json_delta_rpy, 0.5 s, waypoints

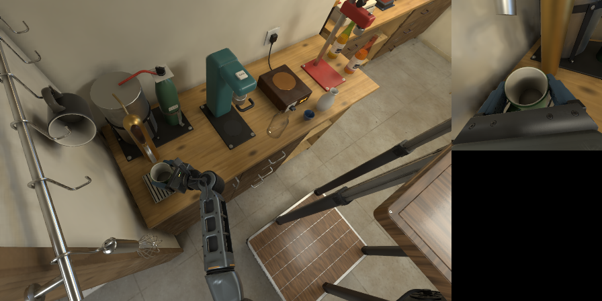R 640 -700 1001, 52 -70 -48, -80 -60 0, 80. Camera 626 -390 1749, -29 -32 -90, -83 55 8

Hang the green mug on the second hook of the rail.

{"arm": {"position": {"x": -2.9, "y": 3.3, "z": 5.8}, "grip": 0.74}}
